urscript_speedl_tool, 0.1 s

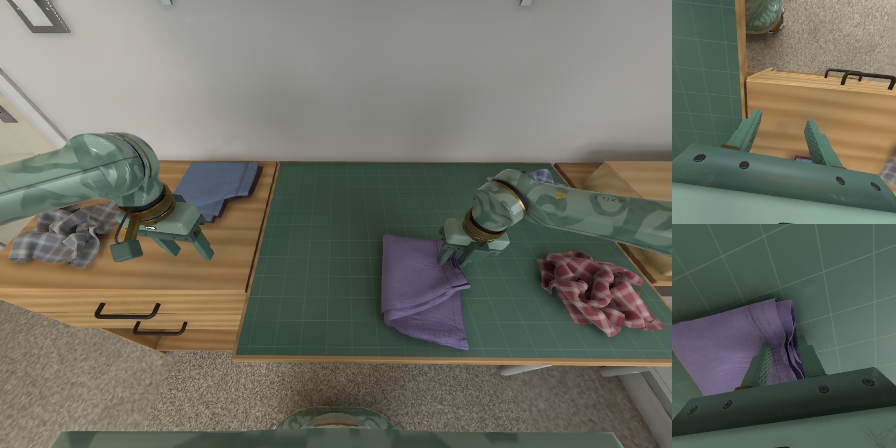R 265 502 291, -7 100 1, 99 7 -11, 36. L -283 413 260, 1 100 0, -99 1 14, 60. Base. Head 0 52. Camera 1325, 0 78 62, 100 0 0

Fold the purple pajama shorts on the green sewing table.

speedl(in_tool([-0.001, -0.011, 0.005, 0.04, 0.02, -0.01]), a=5) # right
rq_move(194) # right
speedl(in_tool([0.000, 0.000, 0.000, 0.00, 0.00, 0.00]), a=5) # left
rq_move(116) # left
set_base([0.000, 0.000, 0.00])
set_head([0.00, 0.00])
